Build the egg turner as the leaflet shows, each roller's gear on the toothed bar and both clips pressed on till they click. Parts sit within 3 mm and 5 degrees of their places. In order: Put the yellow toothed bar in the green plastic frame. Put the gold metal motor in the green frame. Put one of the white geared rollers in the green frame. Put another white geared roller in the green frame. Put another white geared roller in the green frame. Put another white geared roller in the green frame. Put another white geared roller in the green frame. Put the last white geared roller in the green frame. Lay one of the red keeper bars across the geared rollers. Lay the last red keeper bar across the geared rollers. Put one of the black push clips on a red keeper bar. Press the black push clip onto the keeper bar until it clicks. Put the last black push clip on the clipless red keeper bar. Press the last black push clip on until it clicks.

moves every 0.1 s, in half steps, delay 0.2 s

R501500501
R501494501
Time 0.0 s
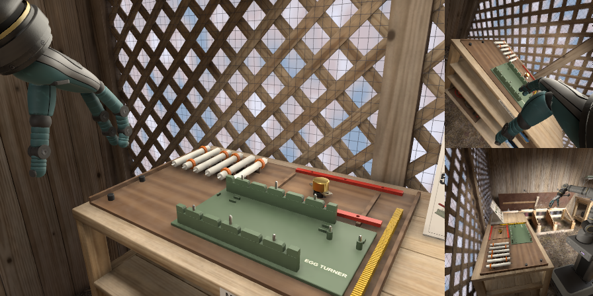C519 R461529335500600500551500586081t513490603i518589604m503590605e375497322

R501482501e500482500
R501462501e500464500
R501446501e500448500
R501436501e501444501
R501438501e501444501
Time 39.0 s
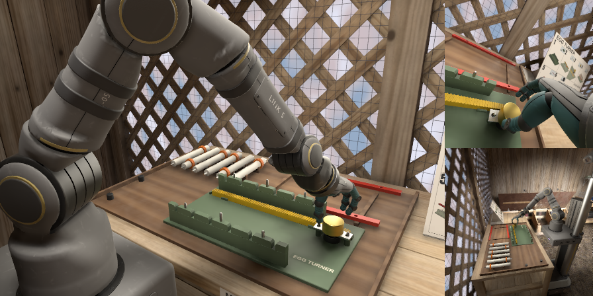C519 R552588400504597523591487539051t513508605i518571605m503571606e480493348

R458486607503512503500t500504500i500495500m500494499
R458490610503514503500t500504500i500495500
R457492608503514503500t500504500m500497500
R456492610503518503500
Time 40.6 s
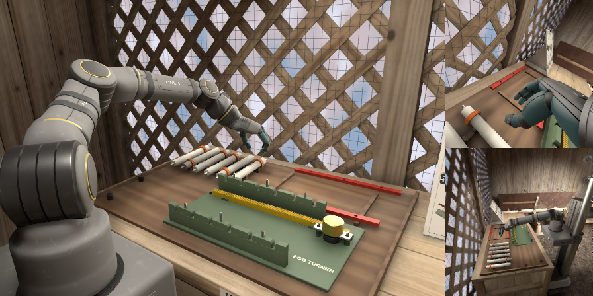C519 R521581480523590536587498450031t513517605i518561605m504561605e435524414

R495556511
R500536503
R501518501
R501506499
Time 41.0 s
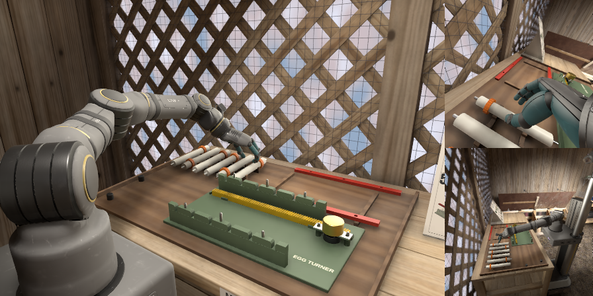C519 R517592487529589536579499439031t513517605i518561605m504561605e441539418

hold
hold
hold
hold
hold
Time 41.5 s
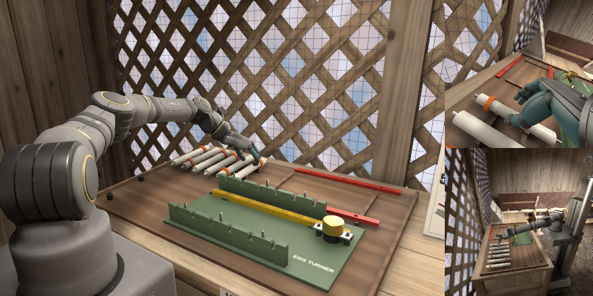C519 R517594487529588537579500439031t513517605i518561605m504561605e441540418

R503498497
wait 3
R501514496
R501528496501498501500
R501536496
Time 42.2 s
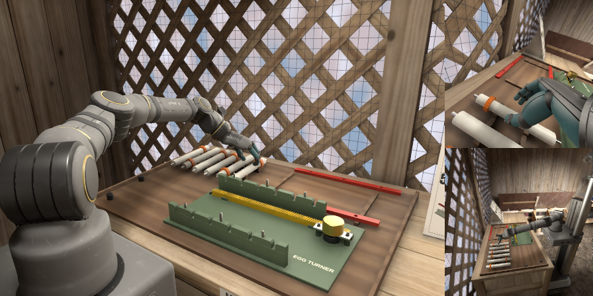C519 R518594486529588537579500439031t513517605i518561605m504561605e441540418

R500532497t500504500i500497500m500497500
R501524499t500506500i500495500m500495500
R501516499i500495500
Rt500505500i500495500m500495500
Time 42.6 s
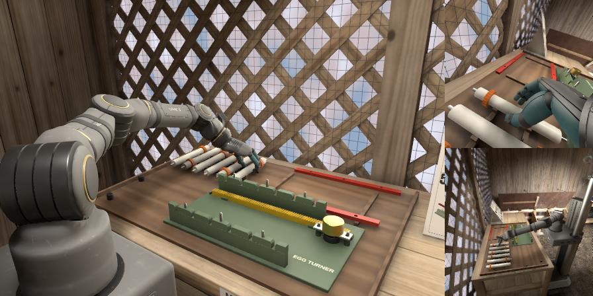C519 R517599486528588537580500439028t513519605i518559605m504560605e441541418

R501504499t500505500i500495500m500495500
Rt500500499i500495500m500495500
Rt500503499i500498500m500499500
Rt500509498i500496499m500499499
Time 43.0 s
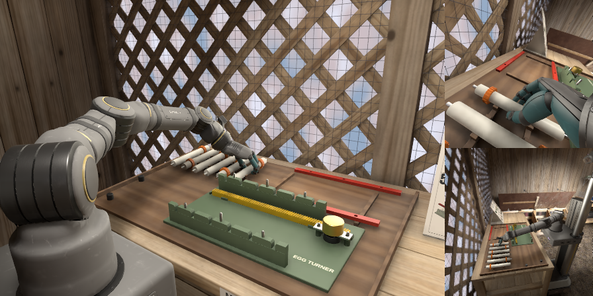C519 R517601486528588537580500439019t513523605i518554606m504554605e441542418

Rt501514497i500494498m500499499
Rt501515496i499493497m500497498
Ri499491497m500495498
R501488499
R501468499
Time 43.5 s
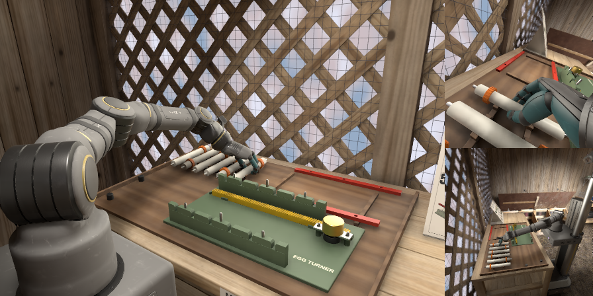C519 R517601486528588537580500439017t513524605i518554606m503554605e441543418

R504438490
R507408476
R514402445498500496500
R519420405497500494500
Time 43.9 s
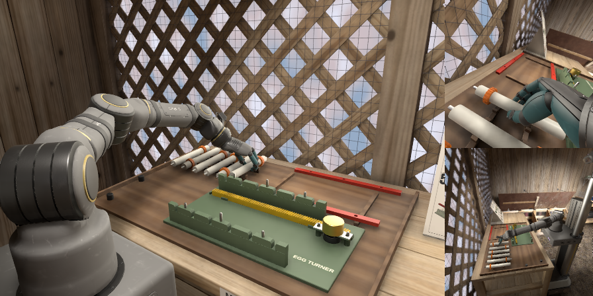C519 R517597486528588537580500439017t513525605i518554605m503554605e440540418

R527450371494502494500
R531474349494502494500
R535488342494502494500
R535492339493500493500
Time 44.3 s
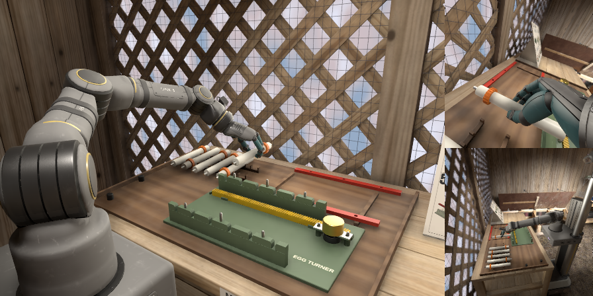C519 R520583473530588537580498440017t513525605i518554605m503554605e431526414

R533494341493500493500
R533494341493502493500
R533494341496502493500
R533494341496502493500
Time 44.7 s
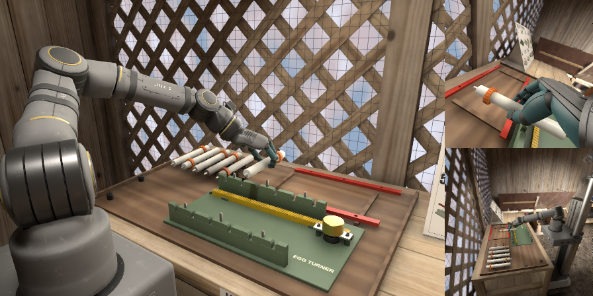C519 R526581447533588534580493440017t513525605i518554605m503554605e424516408

R534496344493500493500
R532500348493502493500
R527516371
R519538408497502497500
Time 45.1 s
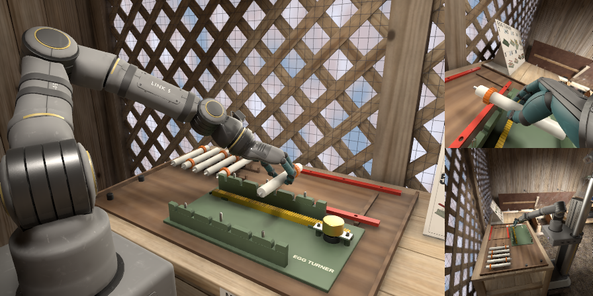C519 R532580420537587531579488440017t513525605i518554605m503554605e424508403

R510550449499500499500
R505546477499500499500
R503530491
hold
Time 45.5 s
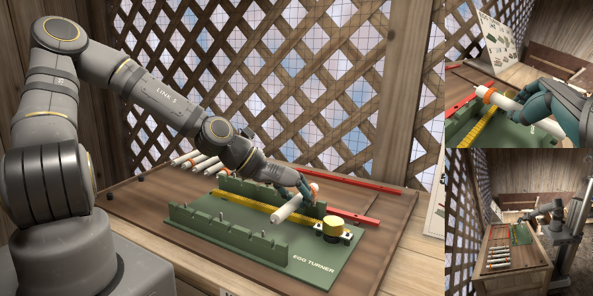C519 R535585402539587529579485440017t513525605i518554605m503554605e430506403

hold
R501500501
hold
hold
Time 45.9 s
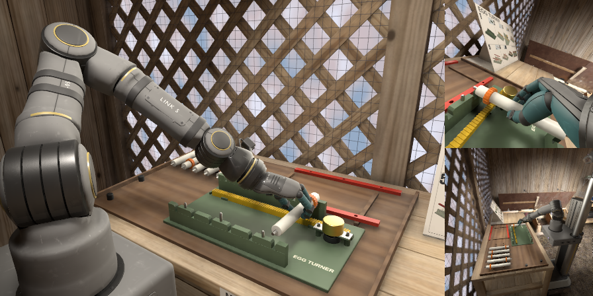C519 R536588401540587529578484440017t513525605i518554605m503554605e432508405

hold
hold
R501500501
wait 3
R501514501503498497500
R501528501506496494500
R500536500506496494500
R501532499
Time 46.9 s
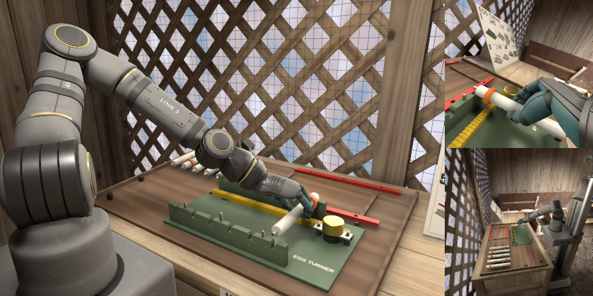C519 R536590402540587530579484440017t513525605i518554605m503554605e432508405

R500524500
R500516500
Rt500513496
R501504499
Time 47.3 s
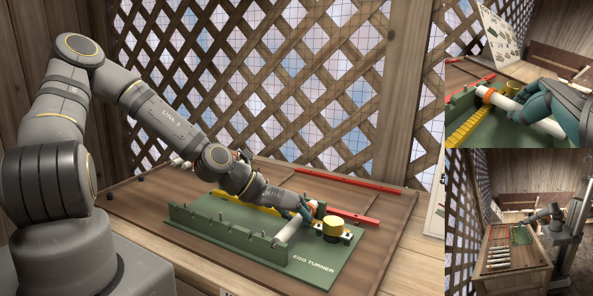C519 R536595402541585532579484441017t513525605i518554605m503554605e433512408

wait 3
R501502501t500506499i500495499m500498500
Rt500499500i500499500m500499500
Ri500501500m500501500
R501496501t500499500i500502500m500502500
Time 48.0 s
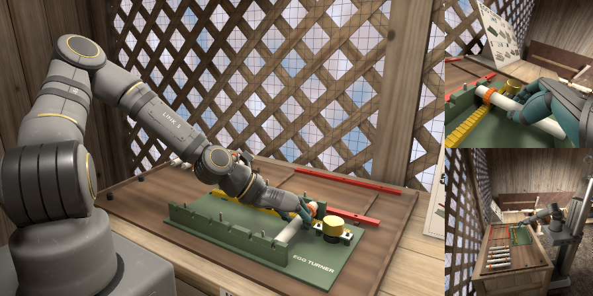C519 R535595402542585532579484441017t513524605i518554606m503554605e433513409

R501480499t500498500i500502500m500503500
R500458503500498500500t500501500i500499500m500500499
R491438521496486504500t500495500i500505500m500504500
R478430546489468506500m500505500
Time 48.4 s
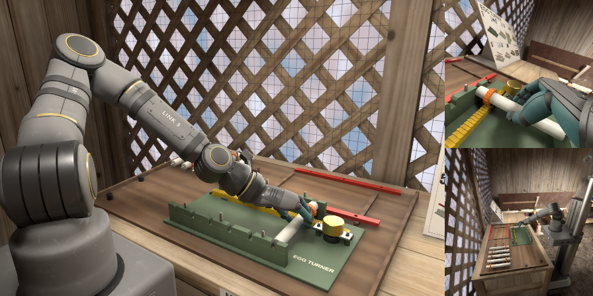C519 R535594402541585532579484441022t513522605i518556606m503556605e433512408

R463446576482446507500
R453470599476430508500
R444490616472420506500
R440498623469416503500
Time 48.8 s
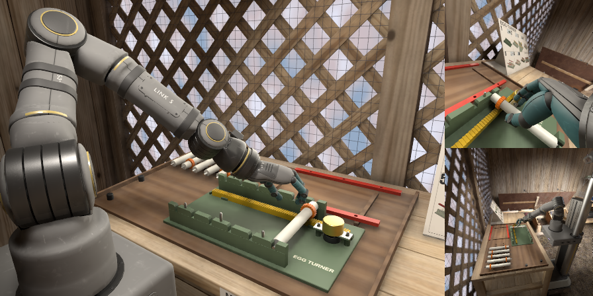C519 R531584410532589533590483459030t513518605i518561606m503561605e430502400

R439498624467414499500
R439498624469414495500
R437498623469414492500
R437498623470414488500
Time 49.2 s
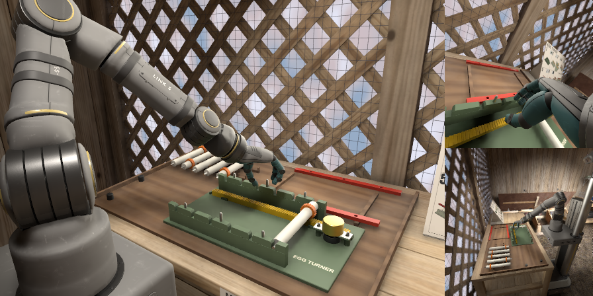C519 R520584431515595527598482510031t513518605i518561606m503561605e431495393

R437498623471416484500
R436500624474416481500
R435500623480416478500
R433500622481414476500e544510515
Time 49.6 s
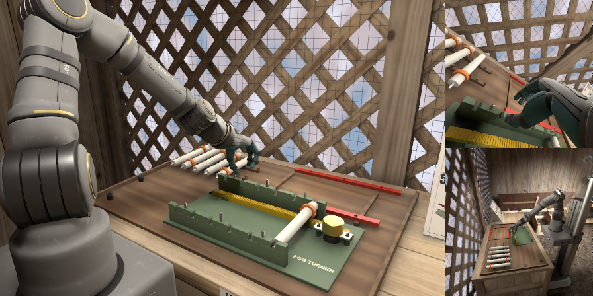C519 R509584451512598516579481558031t513518605i518561606m503561605e437492390

R433500622484414473500e544516520
R435502620487414471500e549522524
R433502619492416470500
R435502617497416469500
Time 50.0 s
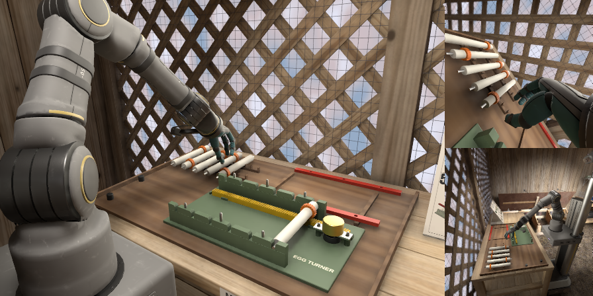C519 R498583472520597512538481591031t513518605i518561606m503561605e444493392

R435502617499416469500
R436502619504416467500
R436504619506414470500
R436504616511414471500
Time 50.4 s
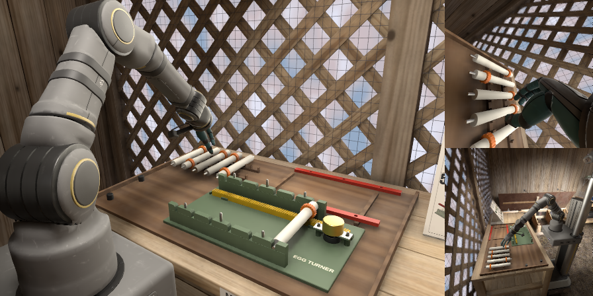C519 R487583493530593522487481597031t513518605i518561606m503561605e451499397

R439508613514416471500
R443514606516422474500
R456534580515440481500
R471552550510462490500
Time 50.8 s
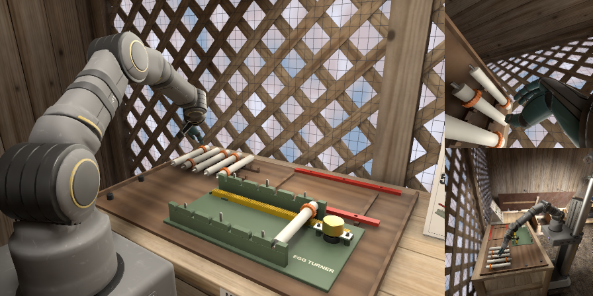C519 R476584513530585542439483577031t513518605i518561606m503561605e454511407

R486554523506480497500
R496542507
hold
R501510499
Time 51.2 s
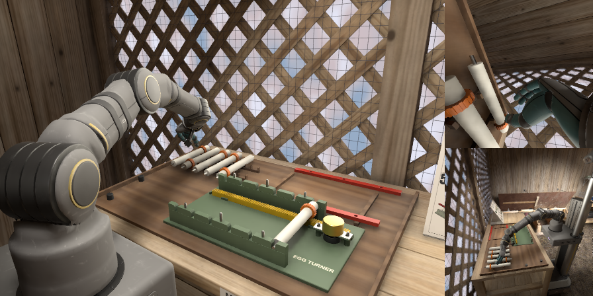C519 R471591522525581553422484561031t513518605i518561606m503561605e456528414

hold
hold
hold
hold
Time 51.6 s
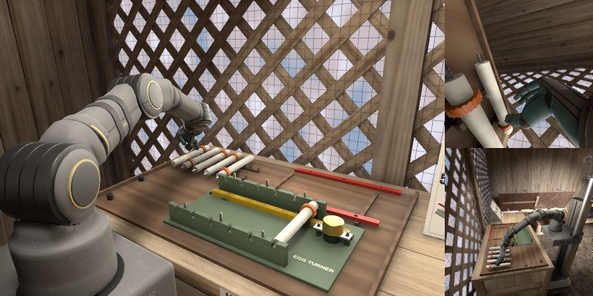C519 R471593522524581554422484560031t513518605i518561606m503561605e457530414

hold
hold
R500498497
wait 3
R501514496
R500530494
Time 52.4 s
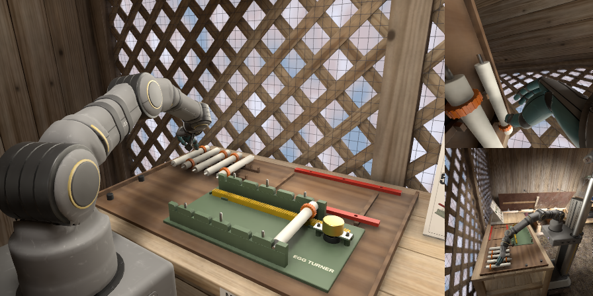C519 R471593522524581554422484560031t513518605i518561606m503561605e457530414

R500540494
R501536496t500504500i500495500m500497500
R501526499t500506500i500493500m500495500
R501518499t500506500i500493500m500495500
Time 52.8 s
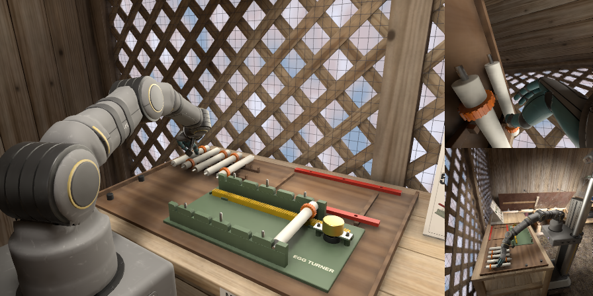C519 R470598522524581553422484560031t513518605i518561606m503561605e457532414

Rt500505500i500493500m500495500
Rt500505500m500495500
Rt500499500i500498499m500495500
Rm500497500
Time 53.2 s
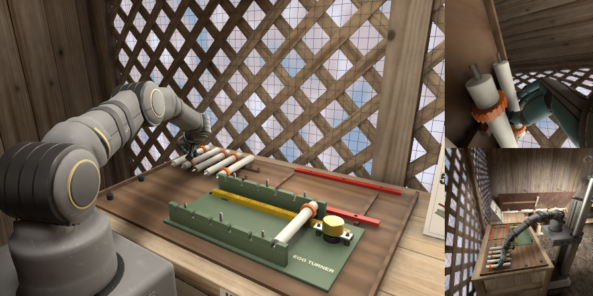C519 R470601522524581554422484560019t512523605i518554606m503555605e458534415

Rt501507498i500492498m500499499
Rt501513497i499490498m500499499
Rt502516496i499488497m500497499
Rm501497499
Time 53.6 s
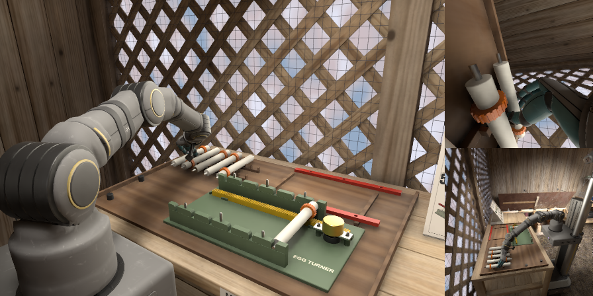C519 R470601522524581554422484560017t512523605i518553606m503553605e458534415

R503488500
R503468500m500496498
R507442487499500499500
R516420466
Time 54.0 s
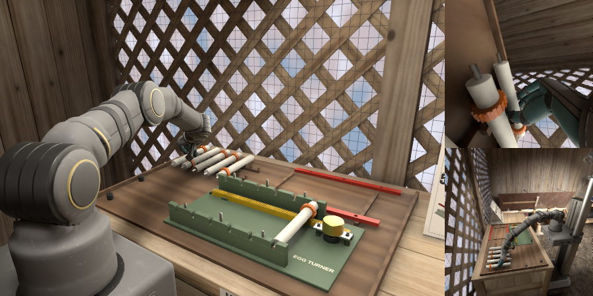C519 R471600522524581553422484560016t512524605i518553606m504553605e458534415

R533420431497500497500
R549440397497500497500
R562462371496500496500
R566476359496500496500
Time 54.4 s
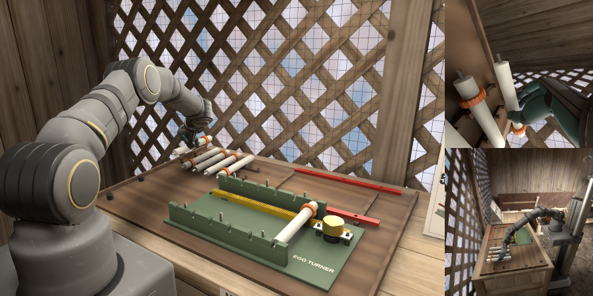C519 R474588515525581553422485560016t512524605i518553606m503553605e457522412

R569480356496500496500
R568482354496500496500
R569482353496500496500
R571482354496500496500
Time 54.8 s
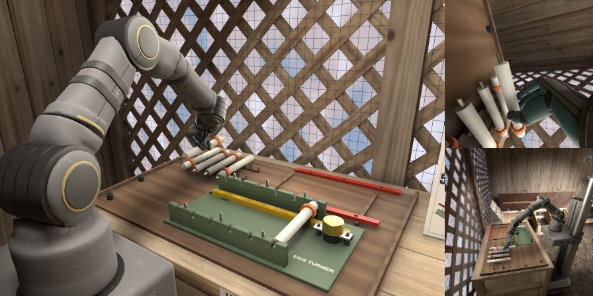C519 R485584492528581551421488561016t512524605i518553606m503553605e460505400

R571482354496500496500
R569482356496500496500
R569482356496500496500
R569482356496500496500
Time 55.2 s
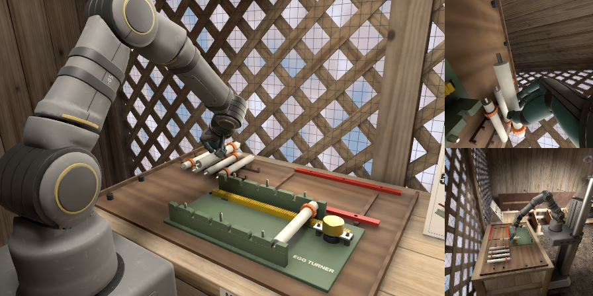C519 R496581468530581550421492561016t512524605i518553606m503553605e462495388

R571482354496500496500m501498499
R571482354496500496500
R571482354494500494500
R571482357
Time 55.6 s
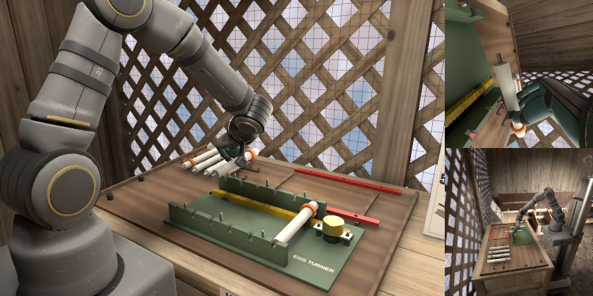C519 R508578444532581548421495561016t512524605i518553606m503553605e463489378

R568494363496500496500
R562516371496500496500
R552542397
R533562434
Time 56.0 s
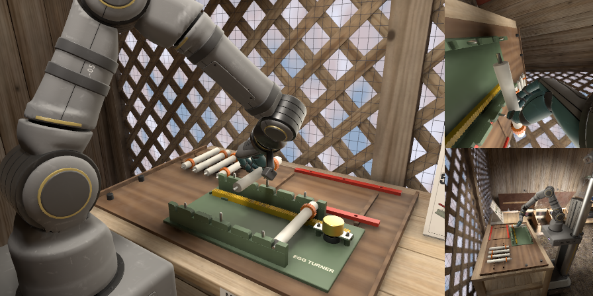C519 R519576420535581547421498561016t512524605i518553606m504553605e465487371

R516564469
R505552489
R503532497499500499500
hold
